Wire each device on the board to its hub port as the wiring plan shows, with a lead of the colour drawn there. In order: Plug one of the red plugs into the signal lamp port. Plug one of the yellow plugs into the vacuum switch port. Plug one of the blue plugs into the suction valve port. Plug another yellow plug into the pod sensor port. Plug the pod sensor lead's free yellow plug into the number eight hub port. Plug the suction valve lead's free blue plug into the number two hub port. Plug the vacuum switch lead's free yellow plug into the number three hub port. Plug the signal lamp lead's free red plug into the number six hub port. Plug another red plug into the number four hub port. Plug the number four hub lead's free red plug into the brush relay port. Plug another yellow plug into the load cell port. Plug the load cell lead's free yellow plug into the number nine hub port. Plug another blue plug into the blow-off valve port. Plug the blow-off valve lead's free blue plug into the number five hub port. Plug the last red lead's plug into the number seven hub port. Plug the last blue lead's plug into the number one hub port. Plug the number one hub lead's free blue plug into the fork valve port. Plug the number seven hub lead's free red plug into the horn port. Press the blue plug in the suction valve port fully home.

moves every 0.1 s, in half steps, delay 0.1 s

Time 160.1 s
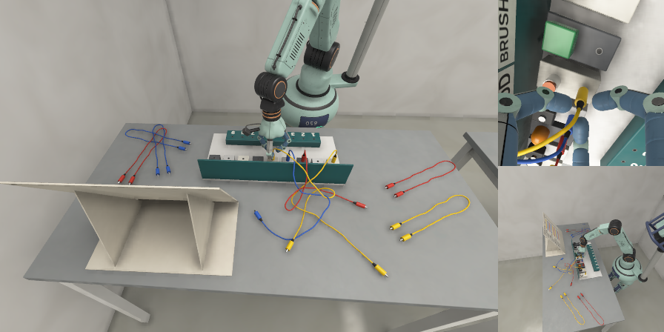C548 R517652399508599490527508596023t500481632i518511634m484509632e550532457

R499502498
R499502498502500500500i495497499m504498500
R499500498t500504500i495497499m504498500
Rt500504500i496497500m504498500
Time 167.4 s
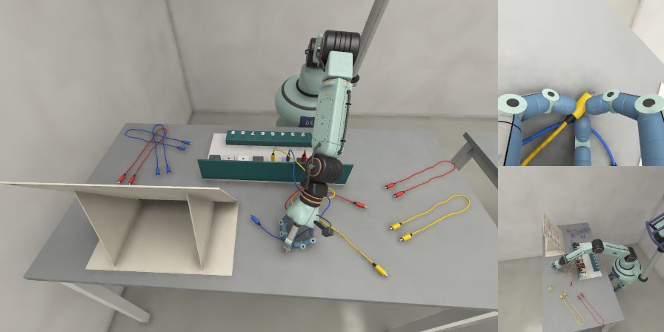C548 R524669319467581451406471515013t500486633i512507633m488509632e559571421

Rt500504498i496497497m504496498
Ri496498497
Rm504496498
Rt500505497i496498498m504495497
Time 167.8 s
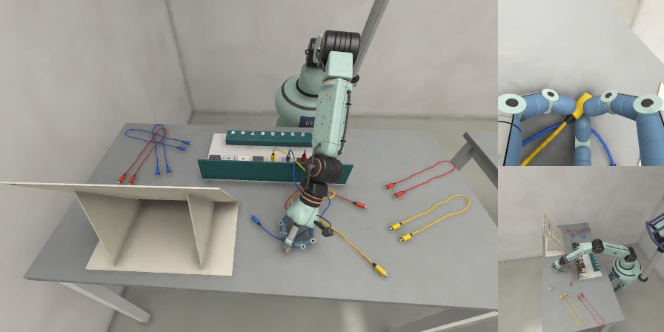C548 R524669319467581451406470515011t500486633i510505631m488509632e559571421

Ri496498498m505495497
Rt500506497i495497498m506494496
R499498498
R499490498t500507495i495497497m507493494
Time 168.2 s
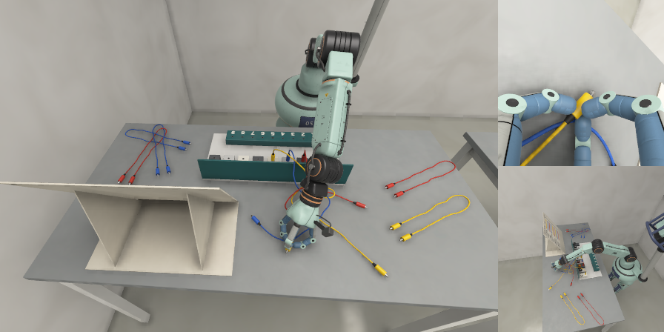C548 R524669319467581451406470515009t500486633i508505629m489509632e559571421

R500476498t500508495i495497497m508493494
R500464500i497498499m507493495
R500458502t500506497i499499501m505494496
R500456500t500506496
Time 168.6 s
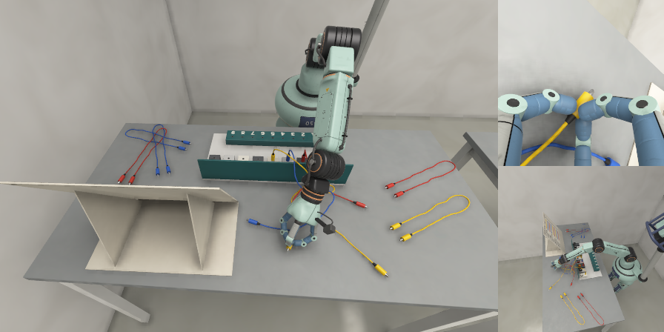C548 R524663319467581451406470515007t500486633i505503628m489509633e559569422

R500470500m505494495
hold
hold
hold
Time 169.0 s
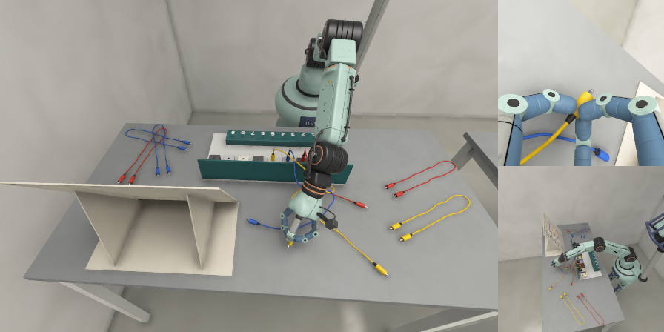C548 R524658319467581451406471515007t500486633i505503628m489509633e560565424

Ri505503504
hold
Ri505503504
Ri503502503
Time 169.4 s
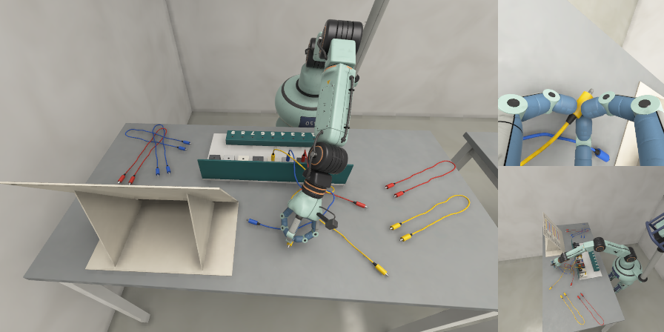C548 R524658319467581451406471515010t500486633i509505631m489510633e560566424

Ri500500502
Ri497498500
hold
hold
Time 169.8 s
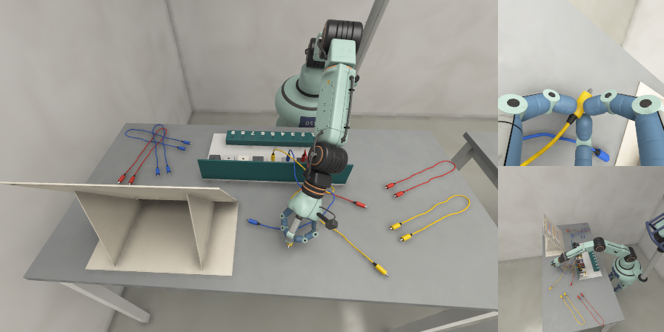C548 R524658319467581451406471515010t500486633i510506633m489510633e560566424

Ri498499501
Ri497498500
Ri497498500
Ri497499500
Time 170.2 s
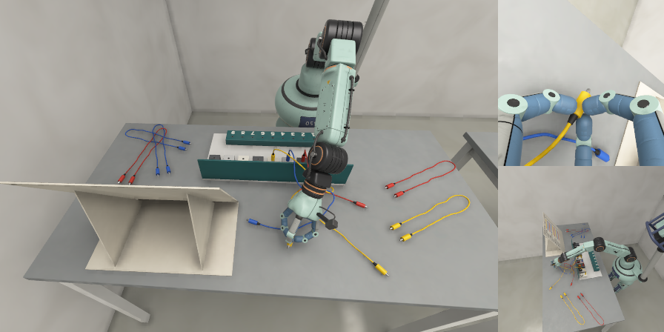C548 R524658319467581451406471515010t500486633i509505634m489510633e560566424

Ri497499501
Ri498500501
R500490502i500501503
R499468506501504496500i503502503
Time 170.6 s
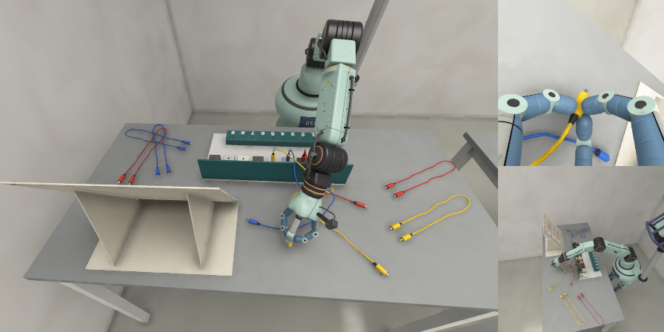C548 R524658319467581451406471515009t500486633i508505636m489510633e560566424

R494446517502512490500i505503504
R488430534504520484500i507504504
R482424553505526479500i508504504
R478426571506530473500i504502503
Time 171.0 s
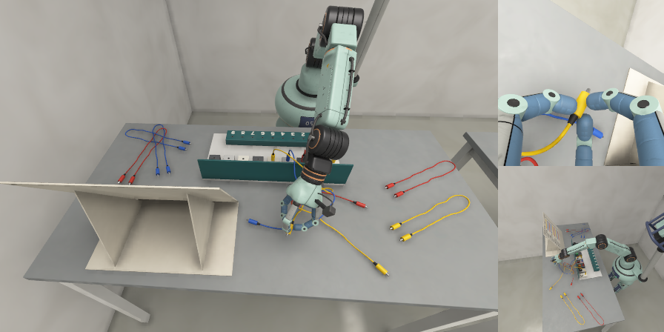C548 R522644326470585457406480527014t500486633i515509641m490510632e559555430

R472434586509532469500
R468442595509534469500
R466452601509536469500
R466458605509536469500
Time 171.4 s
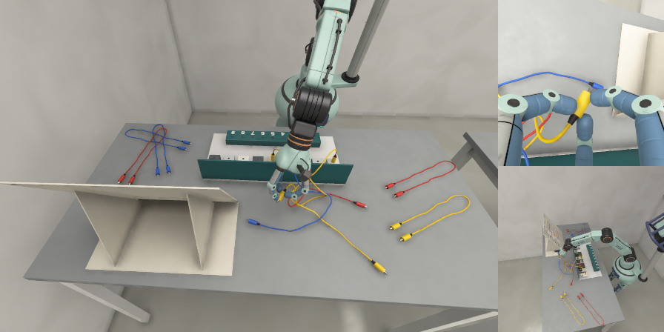C548 R517633343479592466411496546016t500487633i517510643m490510632e556545439

R466464605509534469500
R466472605509534469500
R465478607509534471500
R462482610509534471500
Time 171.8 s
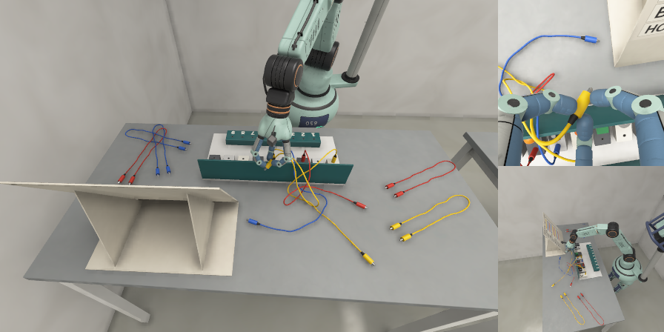C548 R510626366492596475427512567016t500487633i517510643m490510632e553535451

R462486612509536469500
R462492610509534469500
R464498611509534469500
R463504615509534469500
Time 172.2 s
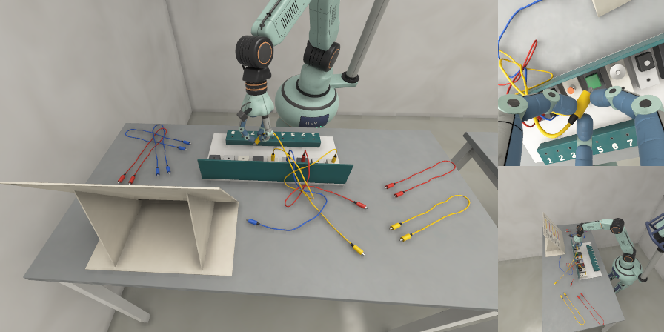C548 R502623390508598480450522584016t500487633i517510643m490510632e550529462

R464512613509534469500
R463520608509534469500
R463532606509534471500i496498499
R466548603509534471500i494496497
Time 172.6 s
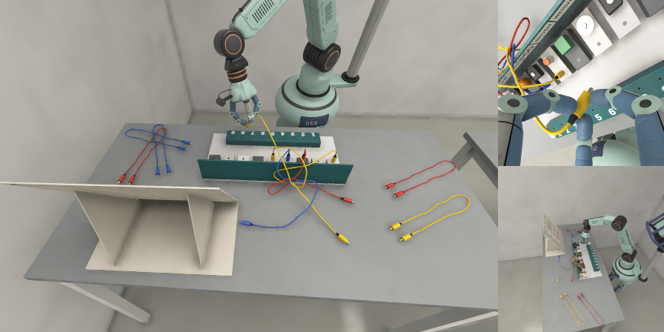C548 R495626413525595481479525595016t500487633i517510643m490510632e544527469

R471562590508530473500i492494496
R478576571505522479500i492493495
R485578546503514488500i492493495
R492570527503508495500
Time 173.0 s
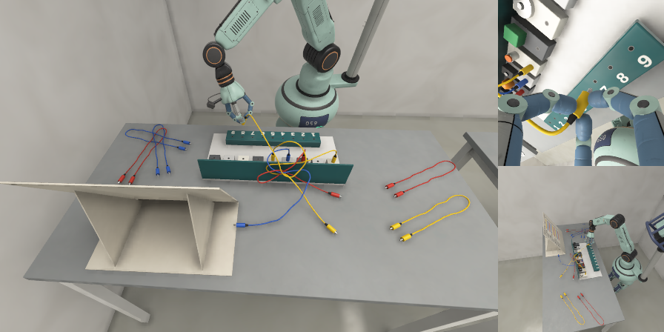C548 R490640430537590478502523597014t500486633i515509642m490510632e532531471

R497548512
R501524504
R500506500
hold
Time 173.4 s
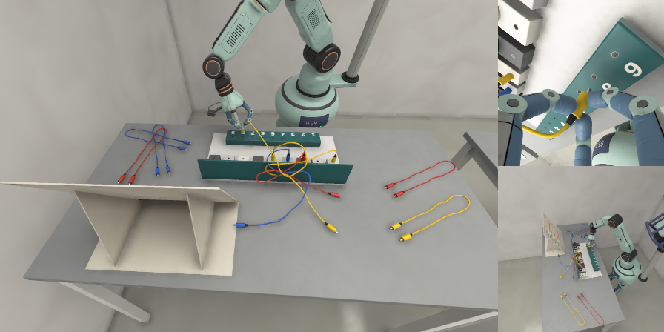C548 R489649433538590478505522598014t500486633i514508642m490509632e526536470

R500500500
R500502500502500499500
R499508496508502494500
R498516491511504488500
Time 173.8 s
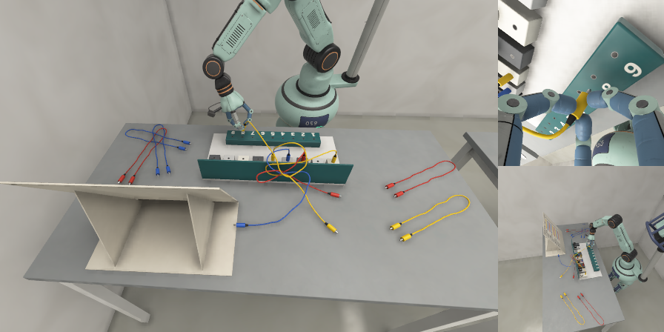C548 R489649433539590479505520598014t500486633i514508642m490509632e526536469

R498520491513506487500
R499518494511504488500
R501516496506502493500
R499514498
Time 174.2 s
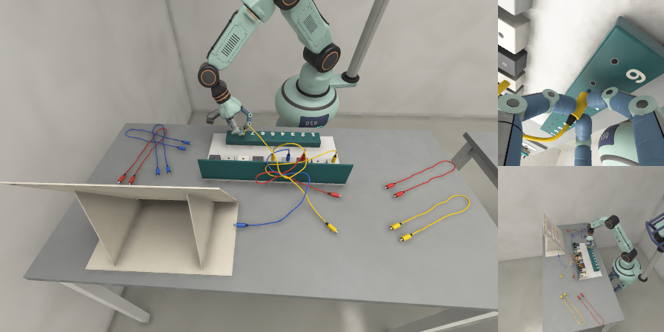C548 R489653431546588486509511599014t500486633i514508642m490509632e521541466

R498510500
R498508501501500502500
R493504504504500507500
R490502506507500512500
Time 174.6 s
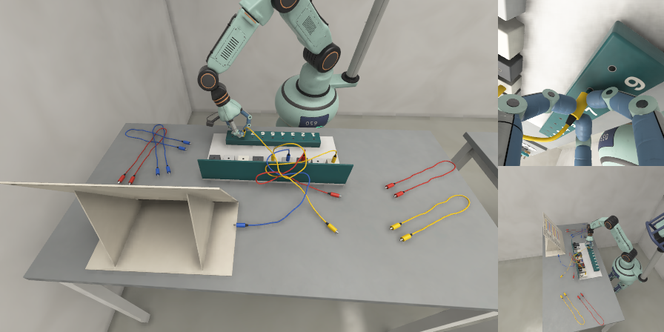C548 R488655431544589487510509599013t500486633i514507641m490509632e520542465

R490500506509500516500
R493500504510500519500i505505503
R495498503512500521500i508509505
R498500501512500521500i508507505
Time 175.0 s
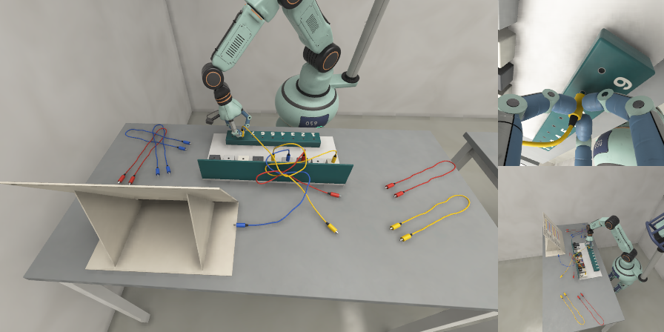C548 R486655432534594493509504600012t500486633i512506640m490510632e524540465

R500500500507500512500i502501501
Ri499498499
hold
hold
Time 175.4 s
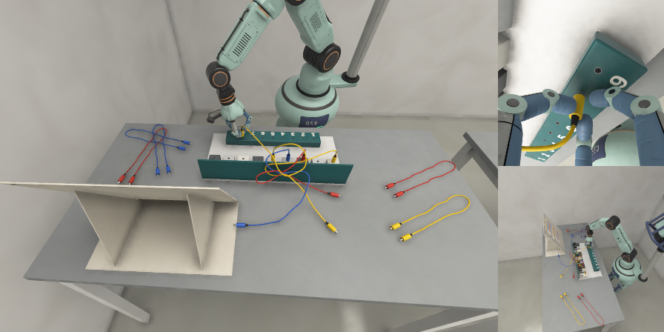C548 R486655433527596497509501600016t500486633i516510642m490510632e527538464

R502502500501500504500
R502504500
R500506500499498504500
R500510500
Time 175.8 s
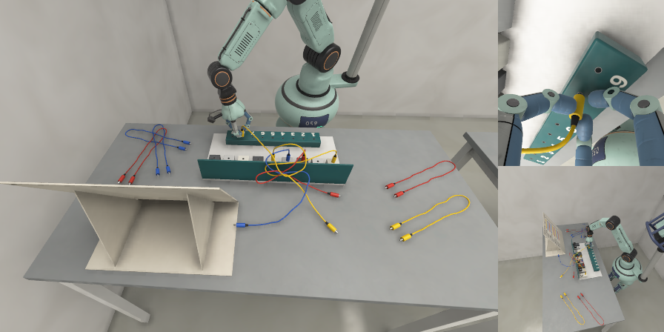C548 R486655432525597497509500600015t500486633i515509642m490510632e528537464

R500510500500500500500
R500510502
R500508502
hold
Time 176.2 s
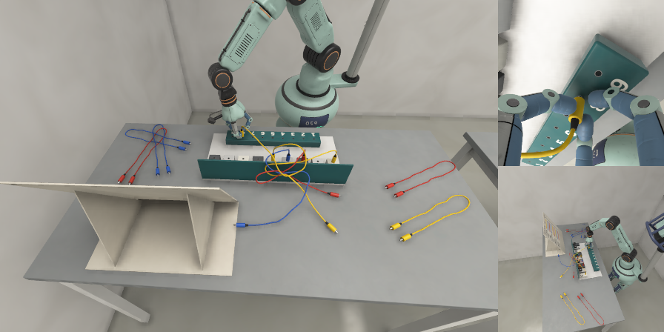C548 R486656432524597497509501600015t500486633i515509642m490511632e528538464

hold
hold
hold
R502504500499500506500
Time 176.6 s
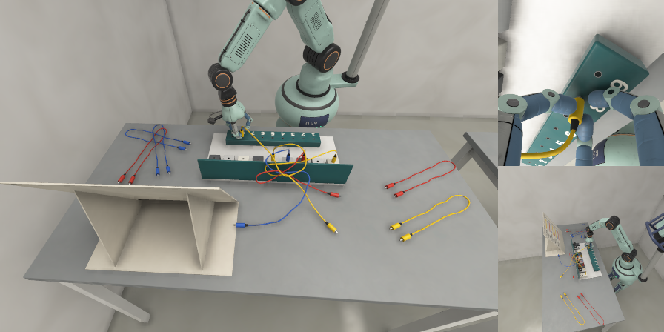C548 R486657432524597497509501600015t500486633i515509642m490511632e528538464

R502506500497500512500
R502508500
R500508500
hold
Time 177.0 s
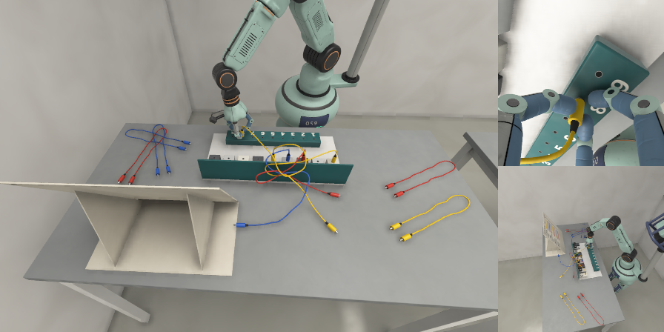C548 R487657432519598496509502600015t500486633i515509642m491511632e530536464

hold
hold
R500502500t500503498m502496498
R500498500500500502500t500501500m501500500
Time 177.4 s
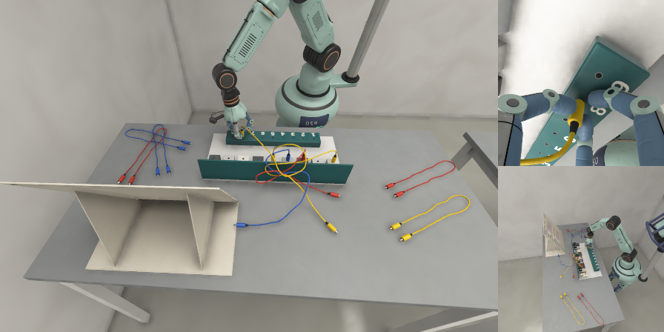C548 R486658432519598496509502600015t500486632i515509642m491511632e530537464

R500488498499500506500t500498500i502501500m498501500
R503476497498500508500t500495500i504502499m496502500
R505470497500500508500t500492500i508505496m492502500
R505470497500500508500t500496500i505503494m494500501
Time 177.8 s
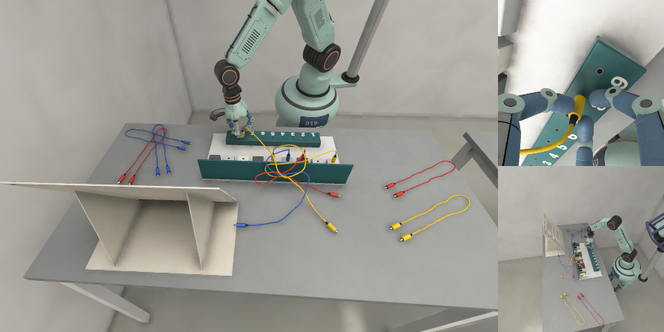C548 R487653432514599495509503600023t500481633i519511640m487513632e534533466

R502482499t500499500i501500494m497498501
R500494500t500502500i497498496
R498500500t500501500i497498497m500498500
Ri497498498
